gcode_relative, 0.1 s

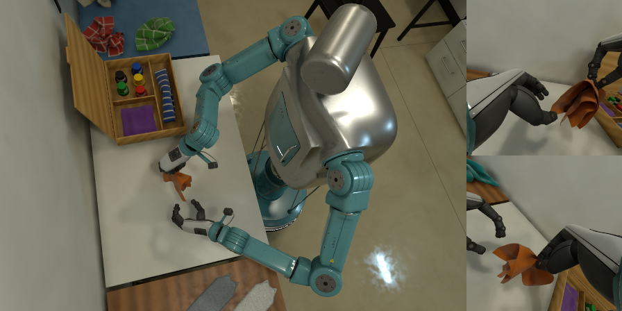R 515 45 212, 0 0 -100, 99 13 0, 0, tips 12 36 125, 18 50 125, 5 52 125. L 495 153 149, 13 -86 -50, -99 -14 0, 40, tips 15 -19 124, 21 -74 126, 4 -74 126. Base. Camera 531 404 1275, -20 -33 -92, -96 23 12

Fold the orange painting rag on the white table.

T2 G91 G1 X0.5 Y-4.6 Z-2.9 A0.0 B0.0 C0.0 S39.5
